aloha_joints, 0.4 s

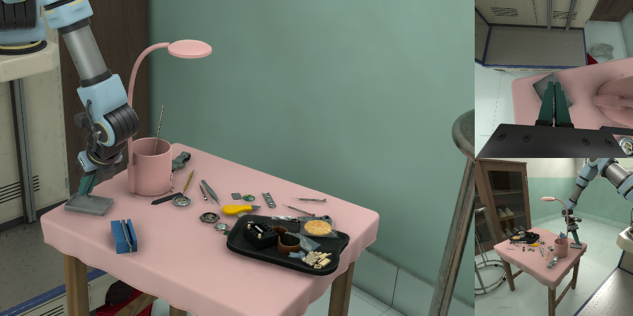R joints 111 54 18 109 -19 55 14, 107 -487 39, 5 56 -83, 100 -8 0, 3. Torso joints 442. Camera -632 -1683 825, 63 63 -45, 72 -69 4
[1.944, 0.947, 0.311, 1.896, -0.327, 0.960, 0.240, 0.03, 0.442]

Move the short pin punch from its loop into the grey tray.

[1.945, 0.965, 0.303, 1.886, -0.332, 0.952, 0.237, 0.00, 0.442]
